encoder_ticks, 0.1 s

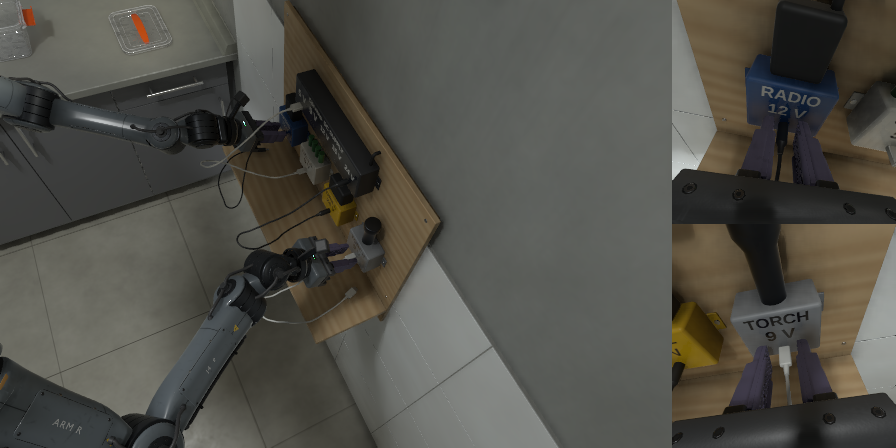R joints 25 32 -53 90 19 -43 -135, 653 -186 136, 89 0 -46, 0 -100 0, 29. L joints 17 24 -39 89 21 -38 -149, 657 202 133, 90 4 -44, 4 -100 0, 23. Torso joints 585. Base. Camera 341 -545 1055, 31 41 -86, 89 -45 10
2336,2407,1442,3075,2262,1561,514,29,2240,2319,1603,3060,2282,1611,357,23,585,0,0,2048

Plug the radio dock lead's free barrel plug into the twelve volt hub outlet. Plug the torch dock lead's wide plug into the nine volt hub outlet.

2331,2415,1441,3094,2267,1551,511,29,2234,2325,1603,3076,2285,1603,355,23,585,0,0,2048
